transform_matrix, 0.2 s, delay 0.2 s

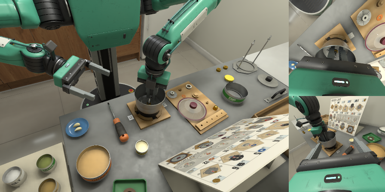R 507 -168 183, 63 73 -26, 76 -65 0, 110. L 539 22 75, 0 0 -100, 72 69 0, 15. Base. Camera 906 -230 550, -58 35 -74, 46 89 6
right matrix: 0.170 0.757 0.631 0.507 0.197 -0.653 0.731 -0.168 0.966 0.000 -0.260 0.183; gripper: 0.110
left matrix: -0.691 0.723 0.000 0.539 0.723 0.691 0.000 0.022 0.001 0.000 -1.000 0.075; gripper: 0.015
base: 0.000 0.000 0.000

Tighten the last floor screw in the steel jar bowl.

left matrix: -0.919 0.393 0.002 0.538 0.393 0.919 -0.004 0.024 -0.003 -0.003 -1.000 0.064
